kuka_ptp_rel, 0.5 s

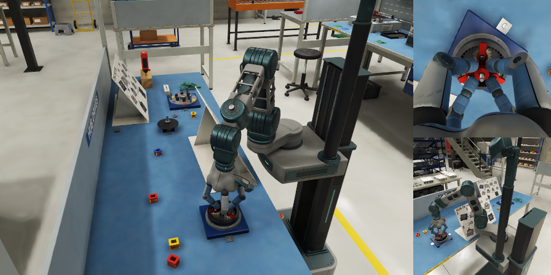R joints -28 -22 13 114 0 53 63, 429 343 933, 0 0 -100, 97 -23 0, 24, tips 0 -22 156, 22 0 156, 0 22 155, -22 0 155. Torso joints 579. Base. Camera 637 1058 1656, -18 -83 -53, -98 21 0

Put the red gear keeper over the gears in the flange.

PTP_REL {A1 1.10, A2 0.46, A3 -8.31, A4 -4.12, A5 0.57, A6 9.23, A7 -2.06}
GRIP(26.5)
SET_thumb({thumb_x 0.0, thumb_y 3.6, thumb_z 1.9})
SET_index({index_x -2.6, index_y 0.0, index_z 1.6})
SET_middle({middle_x 0.0, middle_y 5.6, middle_z 2.6})
SET_ring({ring_x -4.8, ring_y 0.0, ring_z 2.7})
